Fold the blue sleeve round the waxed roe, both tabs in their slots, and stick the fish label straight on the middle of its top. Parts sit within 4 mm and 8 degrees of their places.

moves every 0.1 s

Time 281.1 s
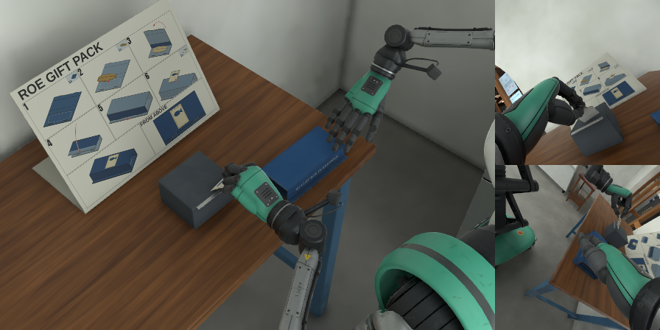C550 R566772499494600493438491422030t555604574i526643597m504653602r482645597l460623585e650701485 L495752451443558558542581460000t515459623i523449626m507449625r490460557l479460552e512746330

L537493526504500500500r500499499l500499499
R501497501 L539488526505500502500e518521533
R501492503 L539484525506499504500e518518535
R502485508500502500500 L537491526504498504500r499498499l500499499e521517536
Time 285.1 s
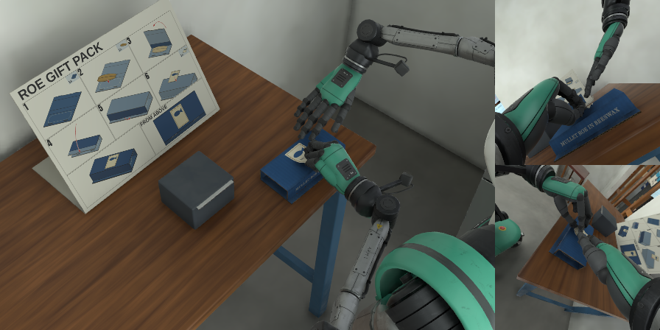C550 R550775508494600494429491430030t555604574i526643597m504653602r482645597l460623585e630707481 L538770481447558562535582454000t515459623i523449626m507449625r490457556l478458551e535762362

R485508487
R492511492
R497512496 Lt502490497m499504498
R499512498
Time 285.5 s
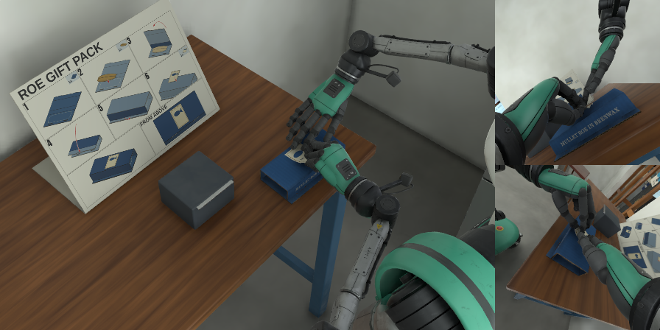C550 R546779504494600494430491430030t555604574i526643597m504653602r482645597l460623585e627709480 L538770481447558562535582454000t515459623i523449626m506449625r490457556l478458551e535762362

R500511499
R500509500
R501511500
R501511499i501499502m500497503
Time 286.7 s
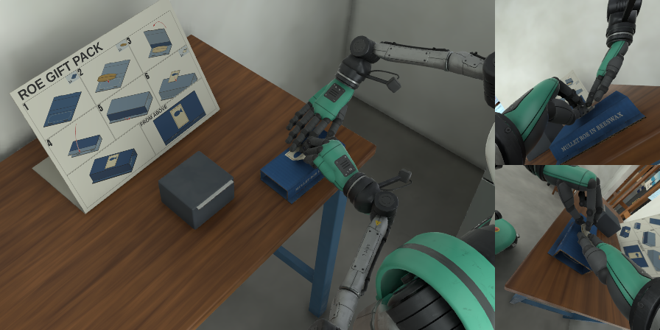C550 R546783504490599491430487430033t555604574i525646593m505657598r482645597l460623585e626713478 L537768482447557562535582454000t514459624i523449625m506449625r490457556l478458551e535762363

Ri503494506m498491510
Ri504495505m498491510
Ri504495505m498490511 L499500501
Ri504492508m498490511 L498500501
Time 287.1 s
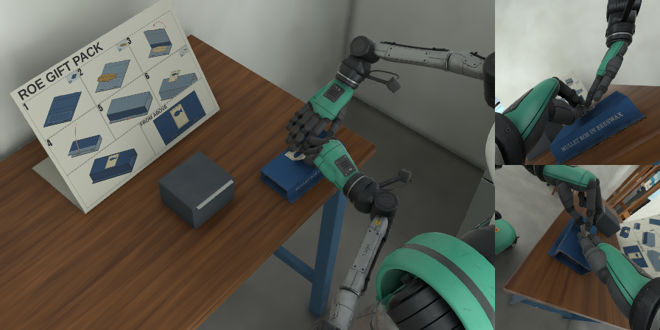C550 R545783504490599491430487430032t555604574i526645594m505656599r482645597l460623585e626713478 L537768482447557562535582454000t515459624i523449625m506449625r490457556l478458551e535762363

Ri504492509m498489511
Ri504492509m498489512
Ri504492508m498489511
Ri504494507m498489511 Lt501489496i498508497
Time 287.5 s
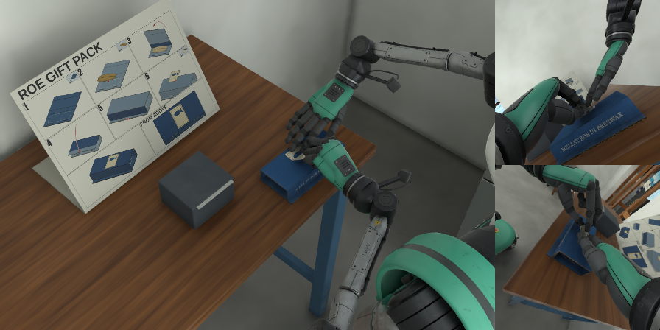C550 R545782504490599491429486430030t555604574i526643597m505654601r482645597l460623585e626712478 L537768482447557562535582454000t515459624i523449625m506449625r490457556l478458551e535762363

Ri505493507 Lt500494498i499504498m500502499
Rm497489511 Lt500501500i500500499m500501500
Ri505495506 Li500499500m500499500
Ri505494506 Lt500502500i500498500m500498500
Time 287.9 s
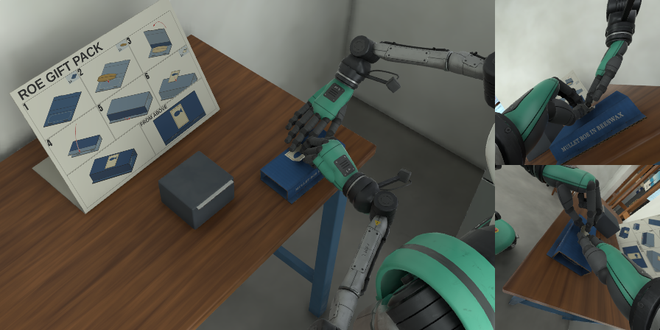C550 R545782504490599491430486430030t555604574i527643597m505654601r482645597l460623585e626712478 L537768482447557562535582454000t515461624i524447625m506448625r490457556l478458551e535762363

Ri505495506 Lt500502500i500498500m500497500
Lt500502500i500497500m500497500
Ri504495505m497489512 Lt500506500i501490500m500493500r500501504l501502502
Ri504493506m497488512 Lt500506500i500492500m500493500l500501502
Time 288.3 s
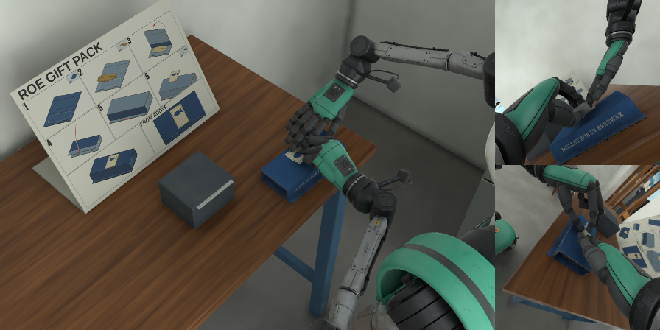C550 R545782504490599491430486430030t555604574i527643598m505654601r482645597l460623585e626712479 L537768482447557562535582454007t515466624i524443625m506444625r490457557l478458551e535762363

Lt499506499i500495500r500502507l500501504
Ri503496504m497489511 Ll500501503
Rm497488512 L501500499r500499503l501502505
L503500497t499500500r500500502l501501504
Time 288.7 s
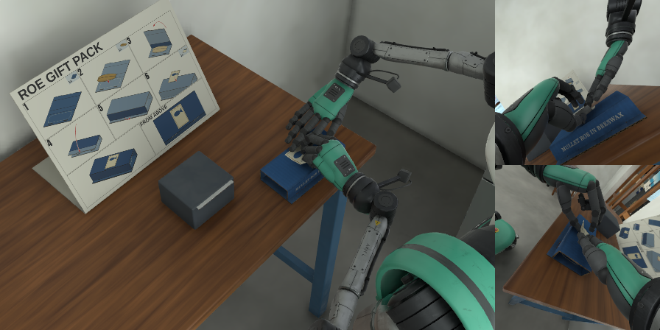C550 R545782504490599491430486430030t555604574i528643598m504654601r482645597l460623585e626712479 L537768482447557562535582454019t515472624i524438625m506439625r490459563l478460556e535762363

L506500495r500500502l501501503
Ri502496504 L507499494t499498500
L509499492t499498500l500500501
Ri500496504 L510499491t499497500r500501501
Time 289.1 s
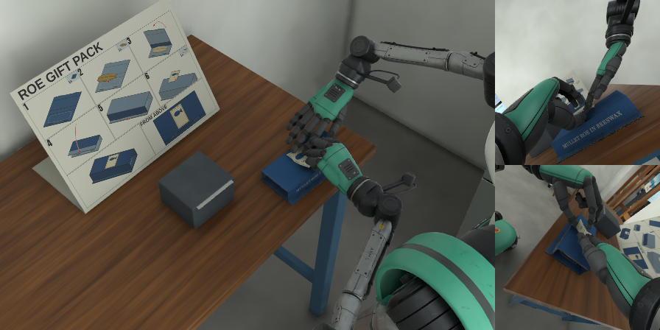C550 R546782504490599491431486429030t555604574i530643598m508654601r482645597l460623585e626713479 L539768480446557562535582454018t514472625i524438625m506439625r490459565l479461559e535762361

Rm494487513 L511499491
R501508502 L511499491
Ri498498503m492487513 L510498493t501498499
Rm491486513 L505499496
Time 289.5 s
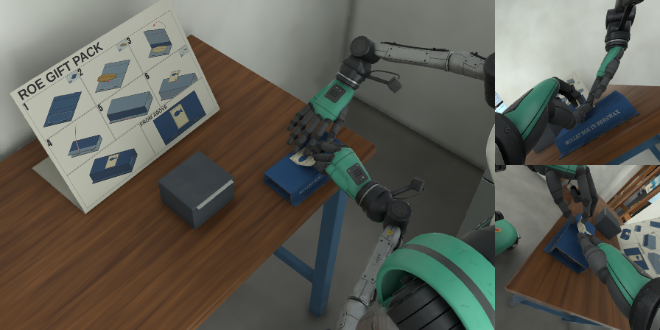C550 R546782503490599491431486429030t555604574i530643598m507654601r482645597l460623585e626713478 L543767476447557562535582454016t514469624i524438625m506439625r490460566l478461559e537763359

Ri497498502 Lt501498500
Ri496498502m492486513
Rm492486513
hold
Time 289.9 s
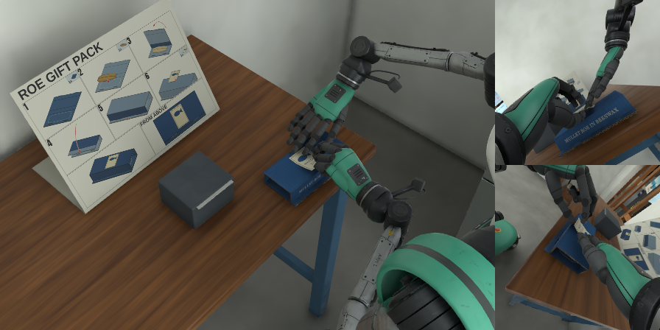C550 R546782503490599491431486429030t555604574i527643597m504654601r482645597l460623585e626713478 L543768476447557562535582454014t515467624i524438625m506439625r490460566l478461559e537763359

Ri497498502m493485513
L499501502
hold
Ri499499501m495485514
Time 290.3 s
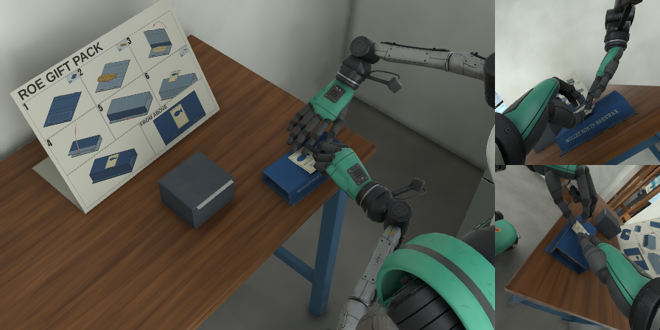C550 R546782503490599491431486429029t555604574i526642598m503654601r482645597l460623585e626713479 L543768476447557562535582454014t515467624i524438625m506439625r490460566l478461559e537763359

Rm495484514
hold
Rm496484515
Rm496484515 L501502499
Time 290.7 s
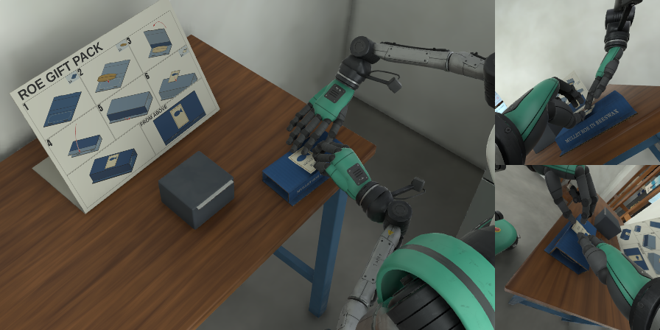C550 R546782503490599491431486429029t555604574i526642598m503653601r482645597l460623585e626713479 L543768476447557562535582454014t515467624i524438625m506439625r490460566l478461559e537763359

Ri500499501 L504502496
L506500492
Rm496484515 L506497490499500499500
L504495490495499496500
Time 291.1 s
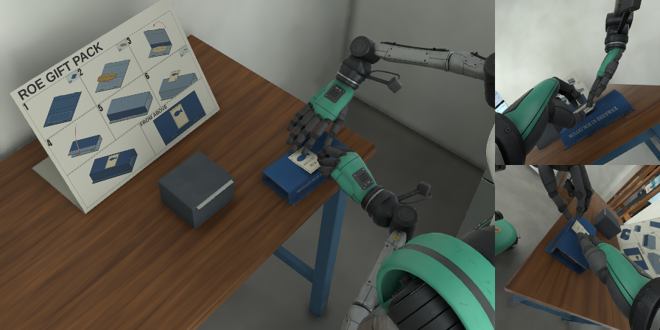C550 R546782503489599491431486429030t555604574i526643597m503654601r482645597l460623585e626713479 L545768473447558562535582454014t515467624i524438625m506439625r490460566l478461559e537764357

Rm497484515 L502494492491499492500e502501498
L500494495488499488500e503501502
L497495497486498487500
Rm497484516 L497496498485498486500
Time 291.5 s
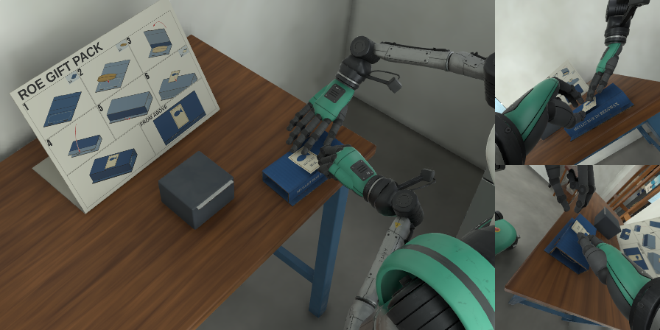C550 R546782503489599491431486429030t555604574i527642597m504654601r482645597l460623585e626713479 L545766469457576548549565441014t515467624i524438625m506439625r490460566l478461559e539765357

L497497498486498486500
Ri500500501m497483516 L497496498486498486500e503498515
Rm497482516 L496496497486497486500e494494520
Rm497481516 L496496497485497486500e495494522
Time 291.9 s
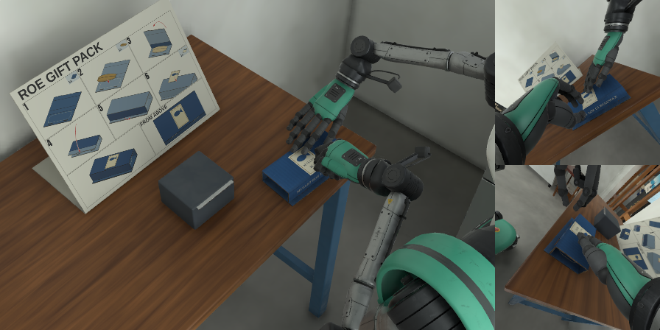C550 R546782503489599491431486429030t555604574i526643598m504654602r482645597l460623585e626713479 L545765467472591530561541432014t515467624i524438625m506439625r490460566l478461559e540764363

Ri500499501m496483515 L496497498486498486500
Ri500498502 L497498499489499489500
Ri500499501 L497498500492499492500
Ri501500500 L498500500495499496500
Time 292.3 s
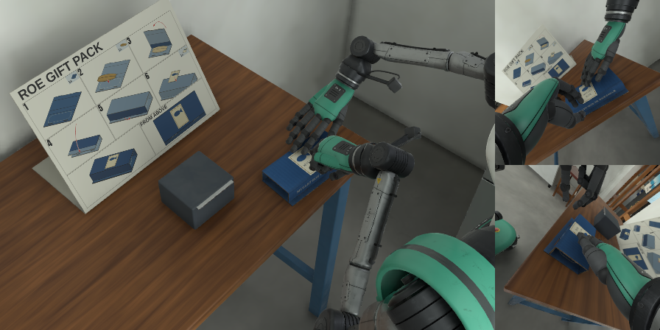C550 R546782503489599491431486429029t555604574i527643598m504653602r482645597l460623585e626713479 L544764466486598516567521429014t515467624i524438625m506439625r490460566l478461559e541762369

Ri500501499 L499500501
Ri500501499
hold
hold
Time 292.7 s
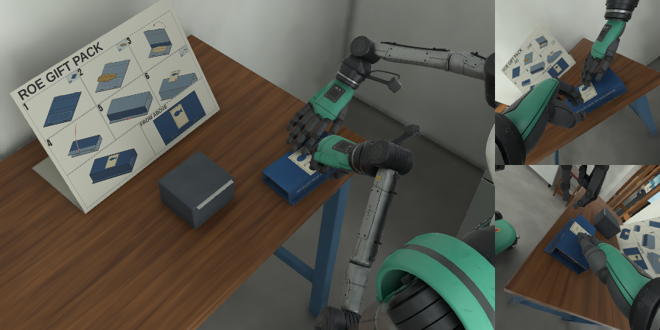C550 R546782503489599491431486429030t555604574i527644597m504653602r482645597l460623585e626713479 L544764466486598515567521429014t515467624i524438625m506439625r490460566l478461559e542762370

Ri500500499 Lt514494500i501487502m500495502r500500501
Lt538478491i503458498m501471506r500500517l501502505
Ri500499500 Lt548461476i503439487m500441499r497473548l497493528
Ri500500501 Lt535449462i501439474m499427483r491421546l486458544
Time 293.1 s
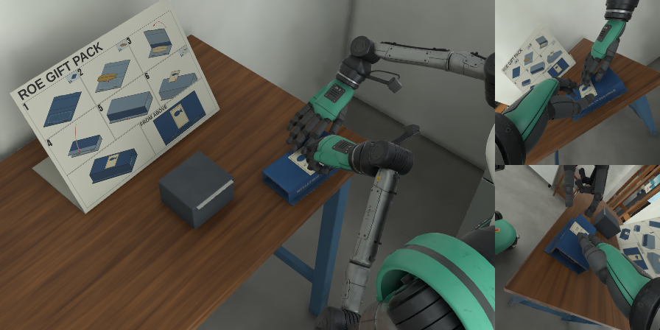C550 R546782503489599491431486429030t555604574i527643597m504653602r482645597l460623585e626713479 L544764466486598515567521429034t561440610i527387620m507394630r488450603l481459579e542762370

Lt504448456i500463478m498440472r493402515l477425524
Lt492466471i499483486r496424483l484429499
Ri500501499 Lt494487488i500492492m499492493r501476488l497457483
Ri500502498 Lt498500502i501500500m499510508r501497497l500486490
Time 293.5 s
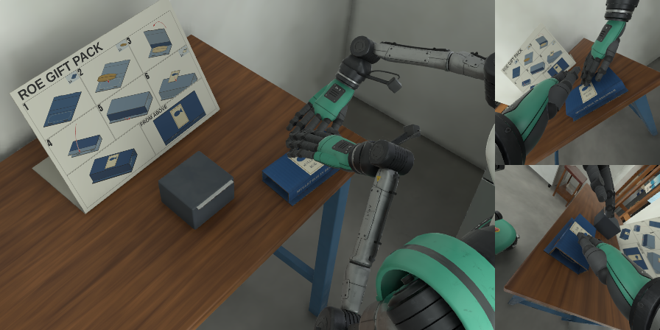C550 R546782503489599491431486429030t555604574i527644597m504653602r482645597l460623585e626713479 L544764466486598515567521429029t561399575i526359600m505351606r483362605l459382590e542762370

Lt496509511i502508507m500554523r502528516l501503503
Rm497483515 Lt488514516i502522517m500597497r505577507l506539516
Lt478518515i502526517m501592455r507596467l516575497
Lt477513508i501519512m502553442r505567441l517571464
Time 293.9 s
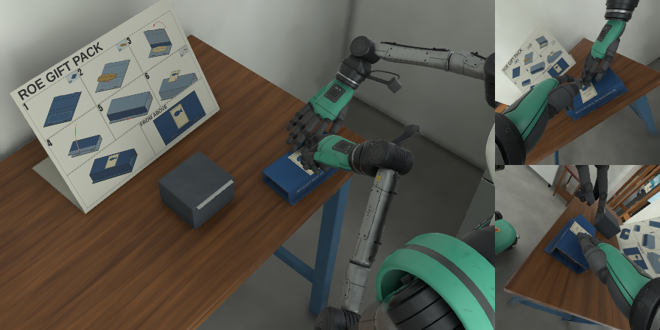C550 R546782503489599491431486429030t555604574i527644596m504654602r482645597l460623585e626713479 L544764466486598515567521429000t543415594i529383618m506457590r489456595l473441598e542762370

Lt485508502r502522449l505540452
Lt494502498i500505502
Lt499503501m500500494r500499493l504499492
R501508502 Lm500499495l502500497
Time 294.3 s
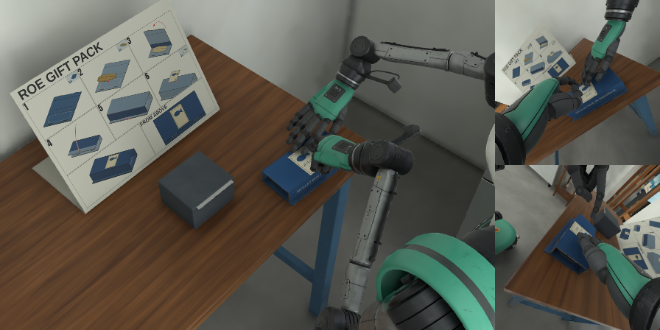C550 R546782503489599491431486429030t555604574i527644596m504654602r482645597l460623585e626713479 L544764466486598515567521429000t533420594i529391621m505461567r490463559l478463557e542762370

R501503501 Lt500503501l501500498
R500497500503502495500m496483515 Ll500500498
R499491500
R500487500m497486512
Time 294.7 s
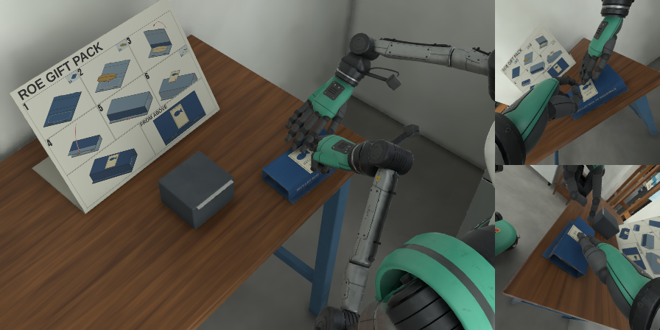C550 R545780503491599492430488430027t555604574i527644596m502647609r482645597l460623585e628711480 L544764466486598515567521429000t533422594i529391621m505460564r490463558l478463555e542762370

R505485501502502497500e510484507
R511485503m500492506
R519489506m502502499
R525496507m503511492
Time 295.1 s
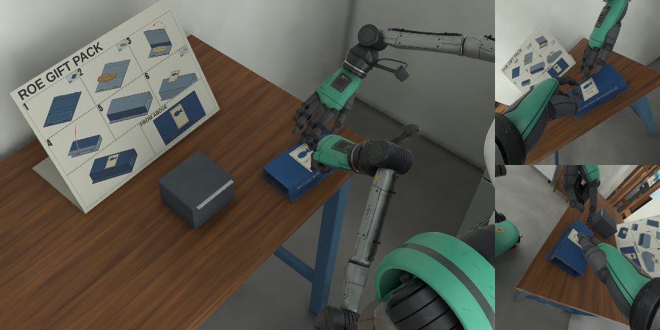C550 R551774505494600494428491431023t555604574i527644596m502639616r482645597l460623585e634705483 L544764466486598515567521429000t533422594i529391621m505460564r490463558l478463555e542762370

R529500508m503513489
R527502507m502509491 L500501500
R520508505m501506493 L497503503
R512514503m500505495 L493506508
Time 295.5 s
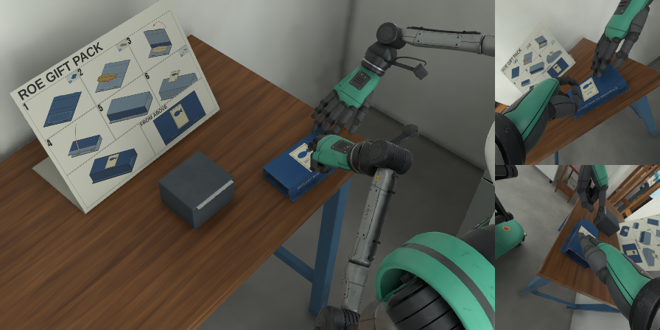C550 R561776507493600494428491431029t555604574i527644596m505651604r482645597l460623585e643706484 L543765467486598515567521429000t533422594i529391621m505460564r490463558l478463555e542762370

R505516501 L489508512500501500500e489495504
R502515501 L488511514e481491505
R500513500 L489513512e479491504
R501512500m500501499 L493513508e483492502
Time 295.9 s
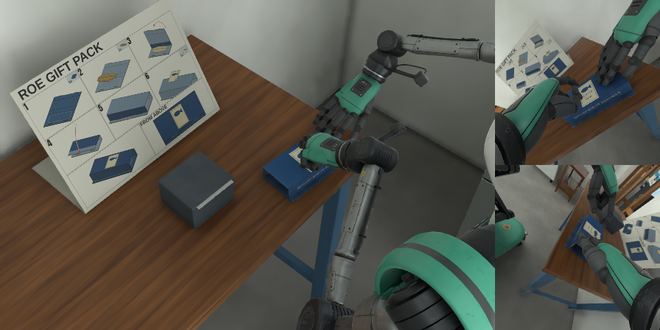C550 R561782508493600493428490431032t555604574i527644596m504656598r482645597l460623585e643709484 L539770472486598515566521428000t533422594i529391621m505460564r490463558l478463555e536759373

R501513500m500499500 L496512504e490496499
R501513500i500499501r500499501 L498510502
R501512499m500496504r500498503 L499508501
Rm500496505r500497504
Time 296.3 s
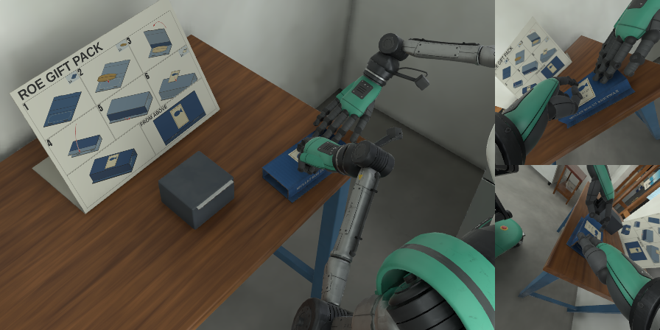C550 R561783508490599492428487431033t555604574i526646594m504658596r482647595l460623585e642711483 L539773473486598515566521428000t533422594i529391621m505460564r490463558l478463555e533758372

Ri501497503m500495505
Rm500495506r500496504
R501509500i501498501m500494506
Ri501497503m500494506r500497503 L499500501
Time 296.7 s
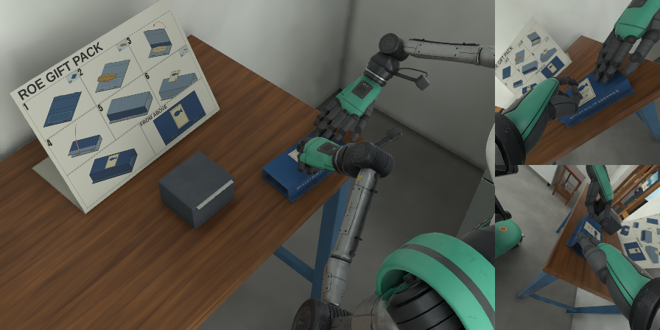C550 R561783507489599491429486431032t555604574i527644596m504657598r482646596l460623585e642711483 L538773473486598515566521428000t533422594i529391621m505460564r490463558l478463555e533758372

Ri501498501m500493507
Ri501497502m500494506r500497503 L499499501
Ri501499499m500494505
Ri501499500m500495504r500497503
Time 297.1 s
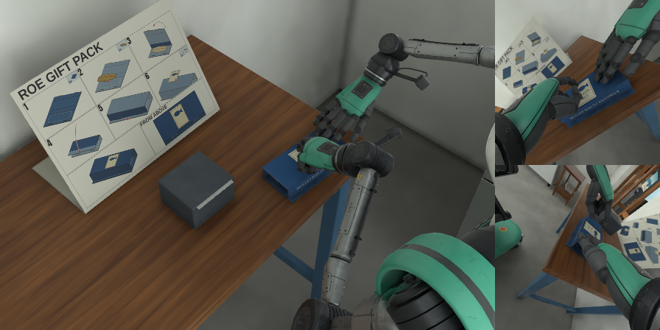C550 R561783507489599491429485431032t555604574i527645596m504657598r482645597l460623585e642711483 L538773473486598515566521428000t533422594i529391621m505460564r490463558l478463555e533758372

Ri501500497m500496503r501497504
Rm500496503
Ri501499499m500494505r500496505 L500501502
Ri500498502m500493508r500494507 L500503504500501500500
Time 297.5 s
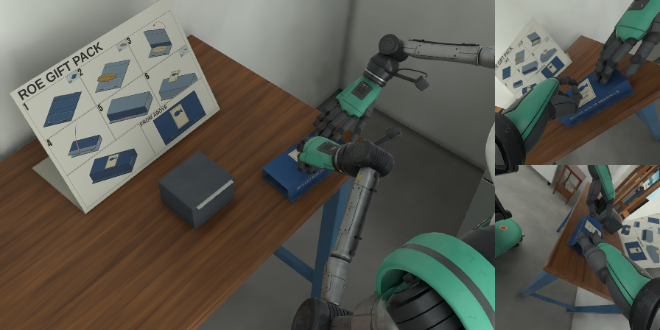C550 R561784508489599492428487431033t555604574i527646591m504657594r482647594l460623585e642711483 L538773474486598515566521428000t533422594i529391621m505460564r490463558l478463555e533758372

Rm500492509 L500504505
Ri500497504m500492510r500493508 L500505504500501499500
Ri500497504m500492510 L500505503
Ri500497504m500491511r501492509 L500505502
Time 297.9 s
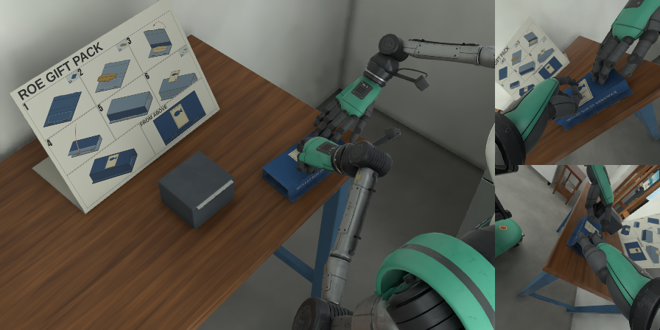C550 R561784507489599492429487431032t555604574i527645593m504657596r482646595l460623585e642711483 L539775475487598515565520427000t533422594i529391621m505460564r490463558l478463555e534758372

Ri500497504m500491511 L500505501
Ri500497505m500491511 L499505501
Ri499497505m500491511r500492508
Rm500490511 L499502501i499501501
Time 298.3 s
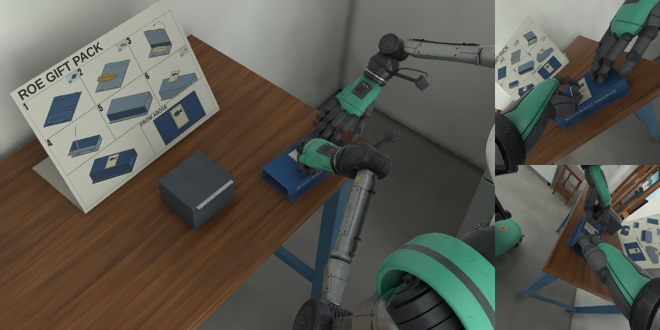C550 R561783507489599492429486431032t555604574i527644595m504656597r482645597l460623585e642711483 L539776475487598516565521427000t533422594i529390621m505460564r490463558l478463555e534759372

Ri499497505m500490511
Ri499496505m500490511 L498502502
Ri500497504m500490512 L498502503i499500500
Ri500498503 L497502504
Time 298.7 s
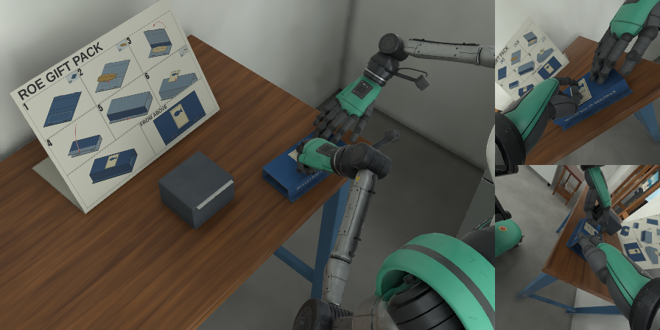C550 R561783507489599491429486431031t555604574i527644597m504656599r482644598l460623585e642711483 L538776475486598516565521427000t533422594i529391622m505460564r490463558l478463555e534759372

Ri500497503m501489512r501494507 L497502504499500500500
Ri500496504m501487514 L497502504
Ri500496504 L497502503
Ri500497503m501486515r501494506 Li501500500
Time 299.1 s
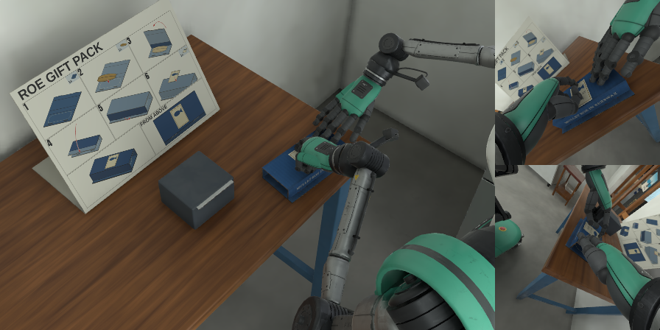C550 R561783507488599491429485431031t555604574i527643597m504655600r482644599l460623585e642711483 L538776476486598516565521427000t533422594i528390621m505460564r490463558l478463555e534758373

Rm501487513
Rm501488513
Rr501495505
Rr501496504 L499500501
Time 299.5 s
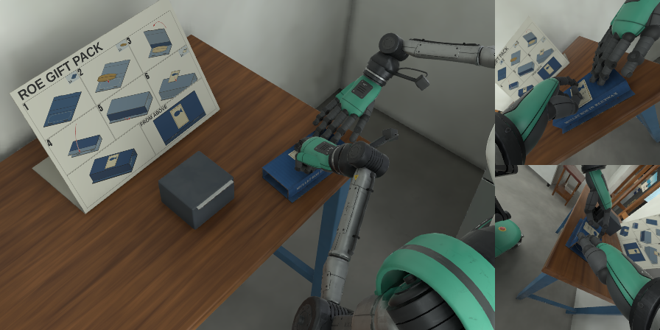C550 R561783507488599491429485431031t555604574i527643597m504655600r482644599l460623585e642711483 L538776476486598516565521427000t533422594i529390621m505460564r490463558l478463555e534758373

Rm500487514 L499498501
Rm500486514 L501496499
Rm500485515r501496504 L504497496
Rm500486514 L506499494
